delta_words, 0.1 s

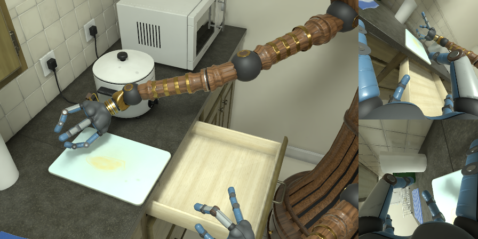R -413 873 896, -84 31 -45, 51 73 -45, 39, tips 0 -30 179, 145 0 159, 0 29 179, -146 0 158. L 53 926 595, -77 5 64, -4 -100 3, 80, tips 0 50 179, 146 0 157, 0 -49 179, -145 0 159. Camera 1896, -1 67 75, 100 1 0

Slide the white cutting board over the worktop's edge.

R down 15 away 1 tipaway 0 close 1t500500500i501500499m500500500r500500500 L right 0 open 1t500500500i500500501m500500500r498500497
